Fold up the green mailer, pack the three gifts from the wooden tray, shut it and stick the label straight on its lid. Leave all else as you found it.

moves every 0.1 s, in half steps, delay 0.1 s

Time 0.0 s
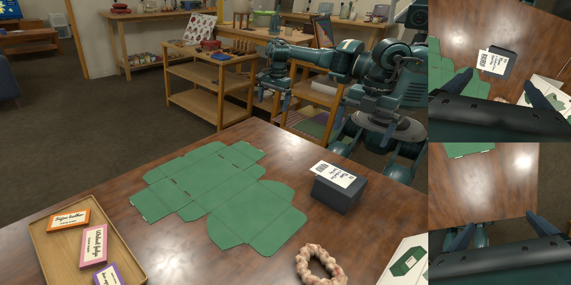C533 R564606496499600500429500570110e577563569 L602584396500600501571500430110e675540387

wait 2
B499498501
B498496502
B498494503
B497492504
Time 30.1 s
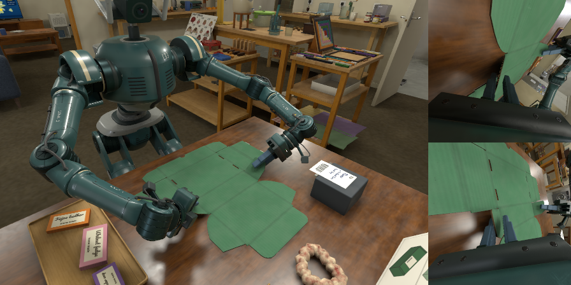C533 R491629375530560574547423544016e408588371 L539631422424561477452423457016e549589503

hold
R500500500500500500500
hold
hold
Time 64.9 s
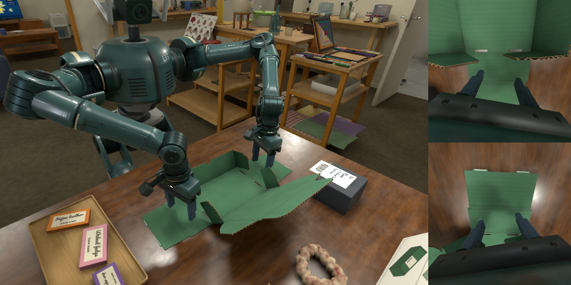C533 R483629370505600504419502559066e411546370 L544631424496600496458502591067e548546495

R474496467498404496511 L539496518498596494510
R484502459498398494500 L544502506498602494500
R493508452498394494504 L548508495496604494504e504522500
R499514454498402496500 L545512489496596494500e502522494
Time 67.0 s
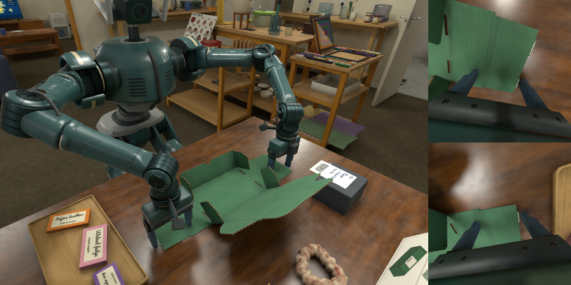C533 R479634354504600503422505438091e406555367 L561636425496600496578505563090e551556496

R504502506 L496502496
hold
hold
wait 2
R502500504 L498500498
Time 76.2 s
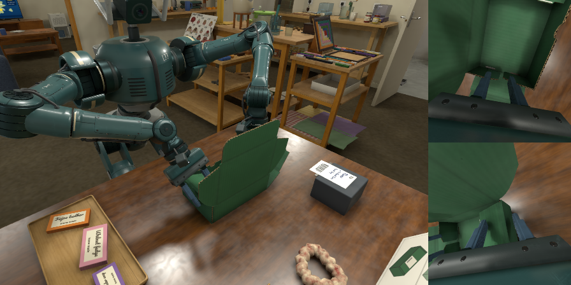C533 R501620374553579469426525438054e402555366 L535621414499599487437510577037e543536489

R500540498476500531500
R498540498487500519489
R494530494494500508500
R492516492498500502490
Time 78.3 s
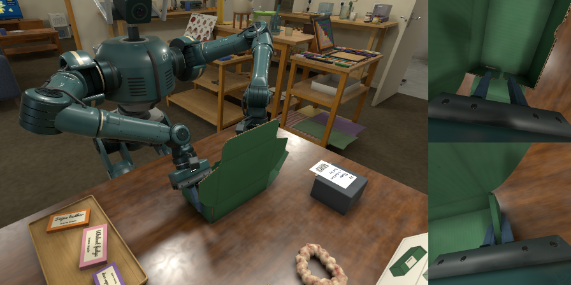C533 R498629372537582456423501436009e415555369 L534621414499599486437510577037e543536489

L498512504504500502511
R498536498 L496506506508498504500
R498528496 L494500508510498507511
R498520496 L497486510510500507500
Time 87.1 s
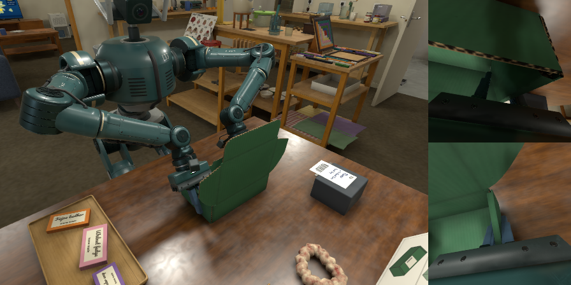C533 R498630372536582456423499436009e415554369 L538631406537581455577500564033e548555491

L506502506500500500490
L506500506500502500490
L506500508502502500490
L504502506502500498490
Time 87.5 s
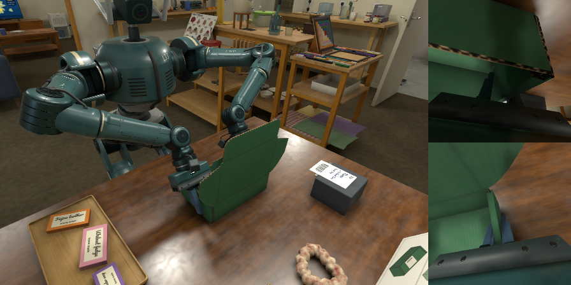C533 R498630372536582456423500436009e415554369 L539631407536581455577501564024e549555492

L502502504502500498490
L502504502504500498490
L500504502504502498491
L500504500502502498492
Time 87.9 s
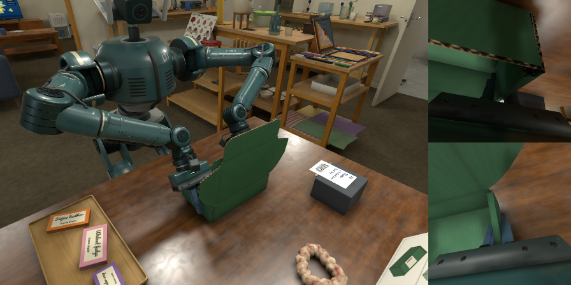C533 R498630372536582456423499436009e415554369 L540631407536582455577501564017e549555493

L498504500502500498493
L496504500502500498494
L496504498502502500495
hold
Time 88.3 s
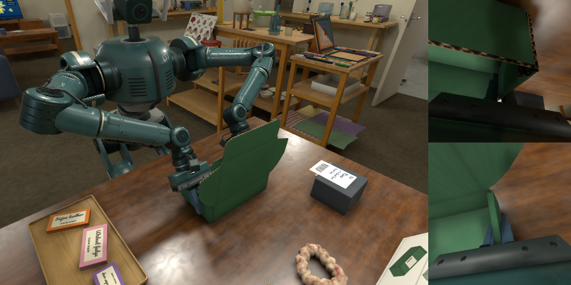C533 R498630371536582456423499436009e415554369 L540631407537581455577500564009e549554493

hold
L496510498
L496516498502502500504
L496528498
L496538498
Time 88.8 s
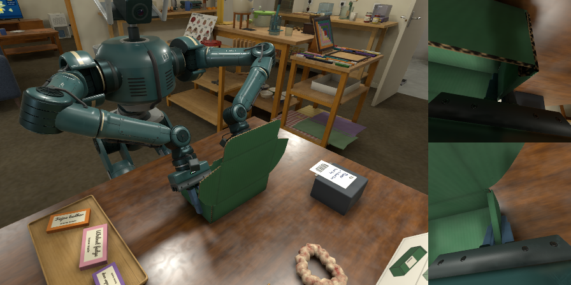C533 R498630372536582456423499436009e415554369 L540631407537581455577500564009e549554493

L496548500500500502500
L496554500502500502500
L494552500
L496548500504500502504
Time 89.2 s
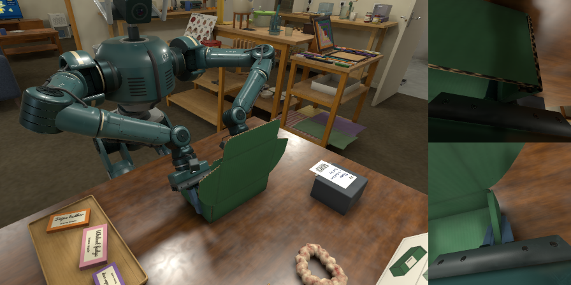C533 R498630372535582456423499436009e415554369 L540633407538581455577500564010e549556492

L496546500502500502500
hold
L496542500500500500500
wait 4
R506502502500500496504 L496538498
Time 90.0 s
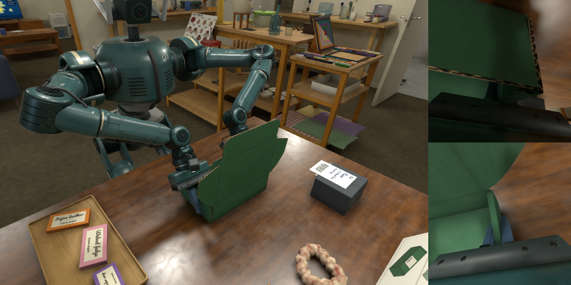C533 R498630372535582456423499436009e415554369 L540633407537582456577500564009e549556492

R504502502500500496510 L496532500500500500510
R504506500500500498503 L496526500
R498512496500500500495 L498520500
R498516498 L500518500
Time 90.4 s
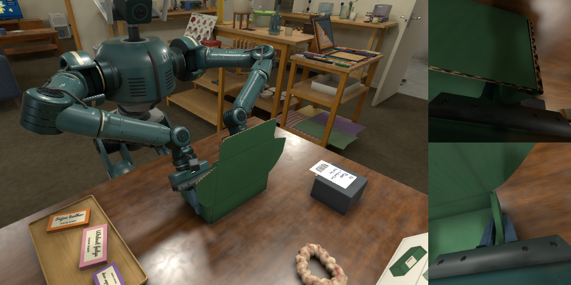C533 R498630372536582456423500436014e415554369 L540634407536583457577500564019e549556492

R498520500 L500520500
hold
R498516498500500500509 L500518500498500496503
R498506498 L500508500
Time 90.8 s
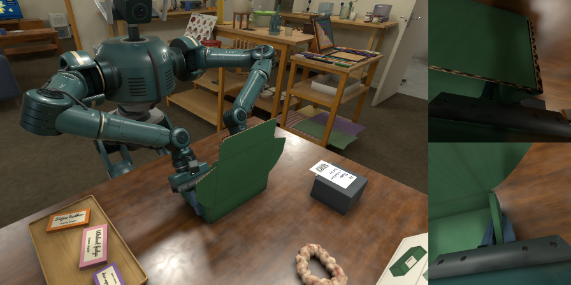C533 R498631372537582457423501436018e415555369 L540634407535583456577501564019e549556492

R498494498498500500506 L500496500498500496506
R500486498 L500488500
R500482498 L502484500
R500488500 L504486500
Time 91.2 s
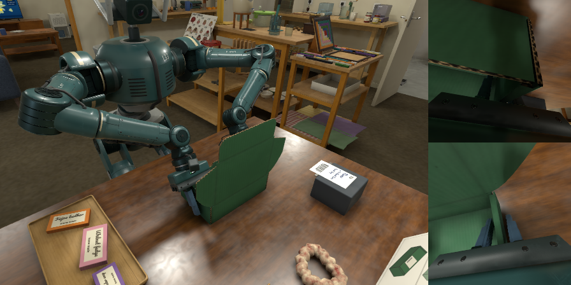C533 R498629371536582456423500436028e414554369 L539632407536582456577500563028e549556492

R500496500 L502494500
hold
hold
R494484506504500504500 L494484506504500504500
R487464515508500508503 L487464515508498508500
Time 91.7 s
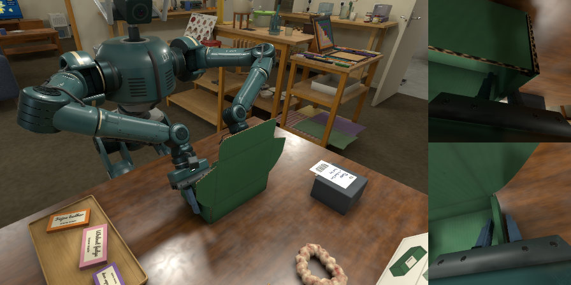C533 R498628371537582456423500436028e414553369 L540631407537582456577500564028e549555493

R479440523515500511500 L481442525513496513500
R471430526521498517506 L484432533515494519504
R463422514525498521500 L498430538512484529500e504460542
R454424499527500523509 L516438543508470542505
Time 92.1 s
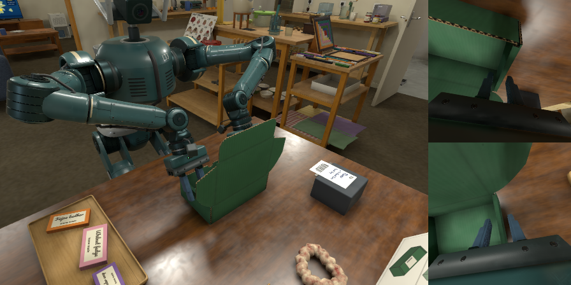C533 R494617376530589465423500436037e410547369 L536620412530588463575502566029e549548497

R443426481527500523500 L535448546505454550500
R434434472529502522509 L545454546501446554500
R422454462525508521500 L542464538501440552500
R411478457521514515507 L535472526503438550500
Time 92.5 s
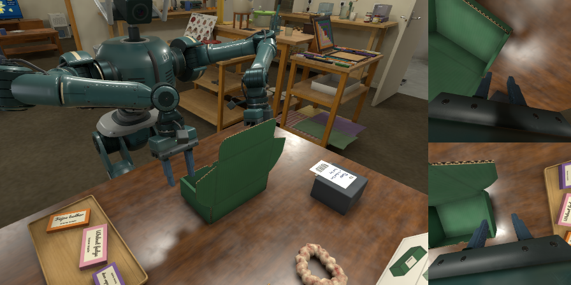C533 R482601373515597483423501436055e400541369 L542609421508596472549521585034e552546510

R401506451515518509500 L527480515505438546500
R393522450510522507506e412520503 L521484511504438542500
R391530450508526506500 L516488507508438540500
R393528450508526506507 L516488507510438541500e500498504
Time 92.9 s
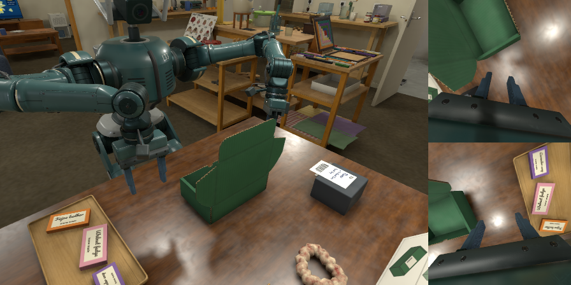C533 R462601363506600493416501446068e383544369 L548603425488595473497527596034e553548515

R393530448508526506500 L516488505512438541500
R397530450508524506503 L518486507514440539500
R416534461506520506500 L514490505514452531500
R438536471504514506500 L510492503511466523500
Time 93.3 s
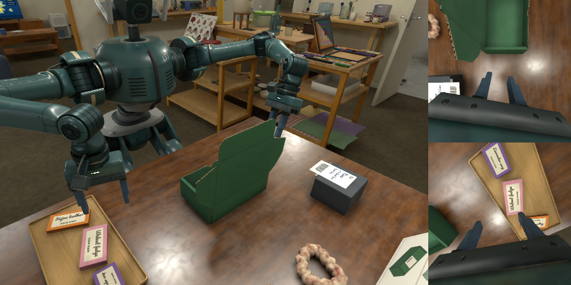C533 R440607351502600499407502463078e365551372 L551601427473592472449511585034e553548516

R467532484500508504500 L506496502507482512500
R490524495 L502500500502494504500
R500514500500500500500 L500500500
hold
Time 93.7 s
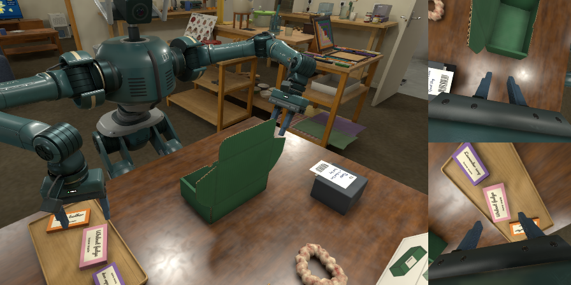C533 R431613347500600500405500469078e361555373 L552599427468591472435500576034e553549515

hold
hold
R504510494
R507524486500498500496
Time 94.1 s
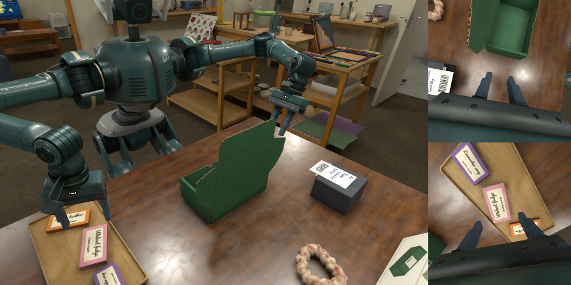C533 R431614347500600500405500469078e361555373 L552599427468591472435500576034e553549515

R509540479
R511552477500496500500
R507558484e520508491
R502558492e516506493
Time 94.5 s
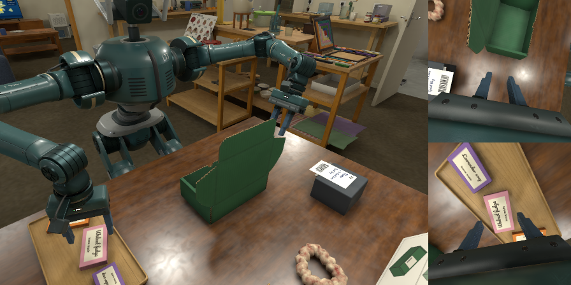C533 R433623343500600501406500467074e364556372 L552599427468591472435500576034e553549515

R500548498
R500534500
R500518500
hold
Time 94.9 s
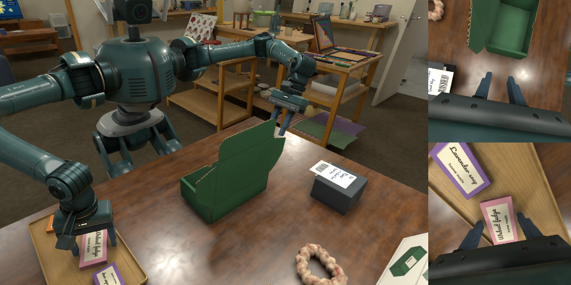C533 R434632342500600501406500467074e366558371 L552599427468591472435500576034e553549515

hold
R500500500500500500470
hold
hold
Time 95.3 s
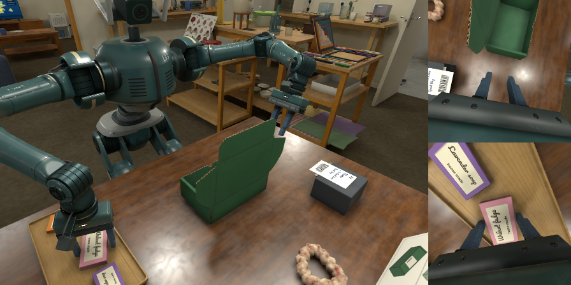C533 R434633342500600500406500467064e367558371 L552599427468591472435500576034e553549515

hold
hold
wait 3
R500482500
R502462500
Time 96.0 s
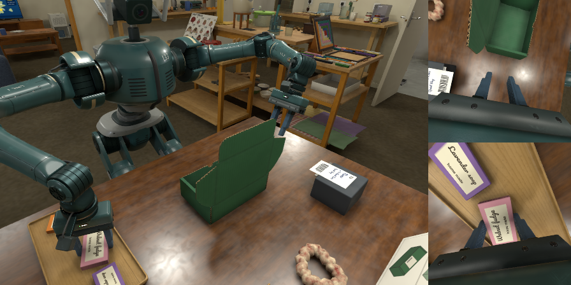C533 R434633342500600500406500467057e367558371 L552599427468591472435500576034e553549515

R510436503
R521418511
R539408522
R556414533500498500500
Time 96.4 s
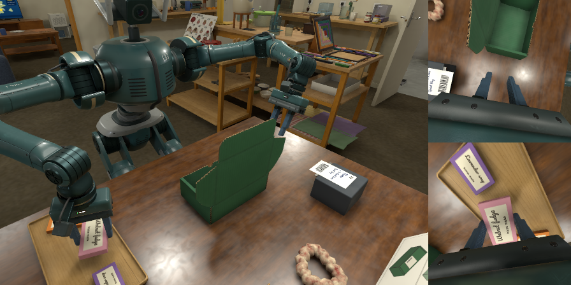C533 R436621343500600500406500467057e366555371 L552599427468591472435500576034e553549515

R575438544500492500500e555462489
R589464551500488500500
R601484558500484500500
R606496562500482500500
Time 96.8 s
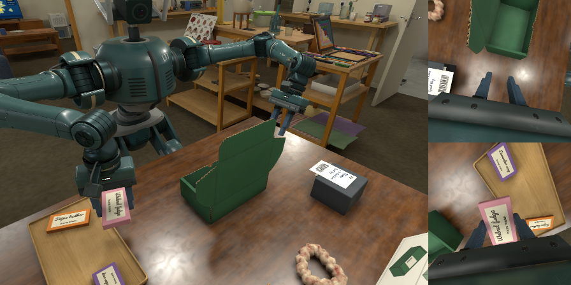C533 R448608351500600500407500464057e377548369 L552599427468591472435500576034e553549515

R606500562500482500500
R606500562500482498500e600484502
R606500562500482498500
R606498562500482498500
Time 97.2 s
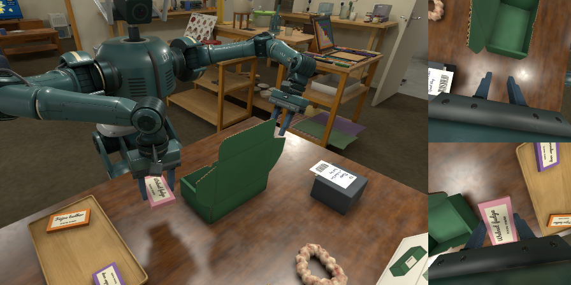C533 R473607366499600500413500450057e398545368 L552599427468591473435500576034e553549515

R608500562500482500500
R604502560500482500500
R591512553500484498500e594504533
R574522542500490498500
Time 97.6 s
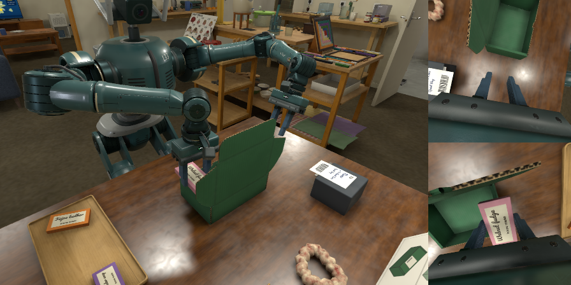C533 R495607380499600500420499439057e421545373 L552599427468591472435500576034e553549515

R550528527500496498500
R529526516
R510514505
R502506502
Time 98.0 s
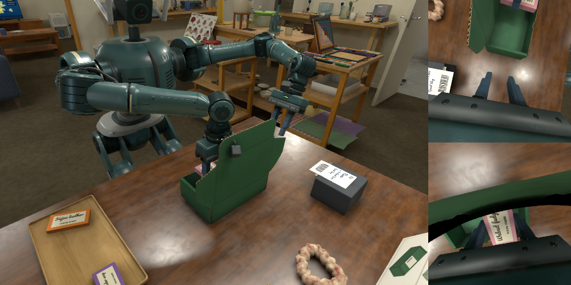C533 R506611387500600500423500436057e432548378 L552599427468591472435500576034e553549515

hold
hold
R500512498
R498526498
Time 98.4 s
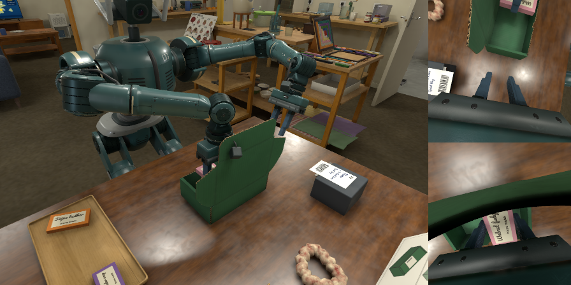C533 R507613387500600500423500436057e433548378 L552599427468591472435500576034e553549515

R498546498
R496556498
R496558498500498500500
R498552498
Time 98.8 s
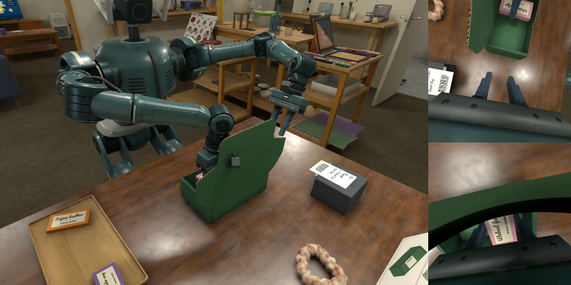C533 R507621387500600500423500436057e433552377 L552599427468591472435500576034e553549515

R500542498
R500534500
R498524500
R498518500500500500513
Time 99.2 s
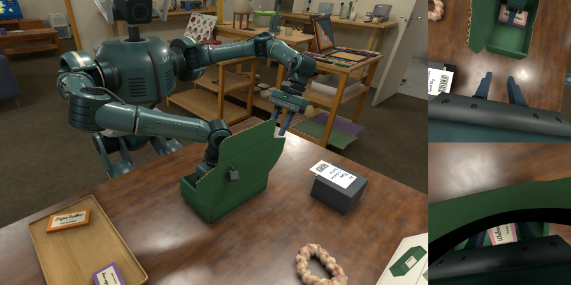C533 R506630386500600500424500435057e434557377 L552599427468591472435500576034e553549515

hold
hold
hold
hold
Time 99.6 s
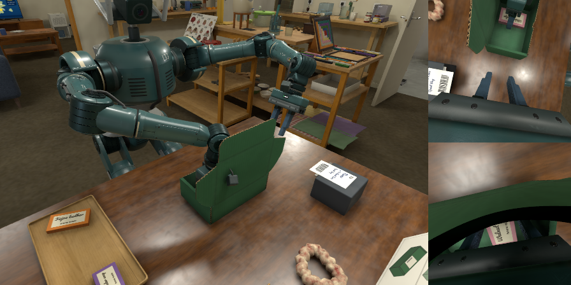C533 R506633386500600500424500435070e434559377 L552599427468591472435500576034e553549515

hold
R502480500
R502454500
R500426500
R496410498
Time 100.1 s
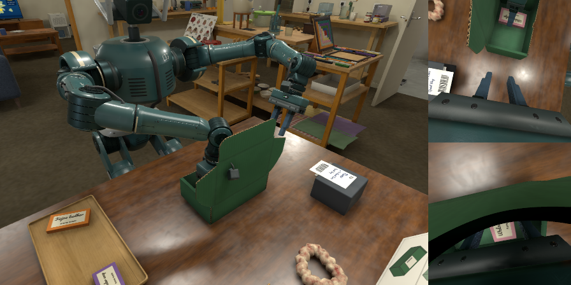C533 R507628386500600500424500435070e433556377 L552599427468591472435500576034e553549515

R486406495e478446499
R467416490
R435434484500506502500
R409452479500514500500
